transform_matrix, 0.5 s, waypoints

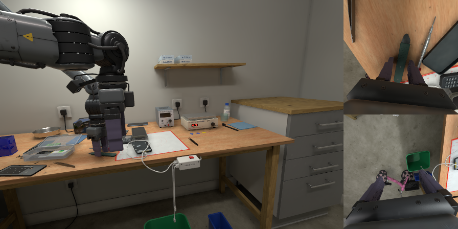R 509 40 184, 0 0 -100, 0 100 0, 94. L 386 369 19, -1 0 -100, 46 89 0, 40. Base. Camera 561 -358 317, 21 96 -20, 97 -22 -4
right matrix: -1.000 0.000 0.000 0.509 0.000 1.000 0.000 0.040 0.000 0.000 -1.000 0.184; gripper: 0.094
left matrix: -0.886 0.463 -0.006 0.386 0.463 0.886 0.000 0.369 0.005 -0.003 -1.000 0.019; gripper: 0.040
base: 0.000 0.000 0.000

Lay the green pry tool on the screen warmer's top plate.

right matrix: -1.000 0.000 0.000 0.508 0.000 1.000 0.000 0.040 0.000 0.000 -1.000 0.184
left matrix: -0.887 0.463 -0.003 0.386 0.463 0.887 0.001 0.369 0.003 -0.001 -1.000 0.013; gripper: 0.000
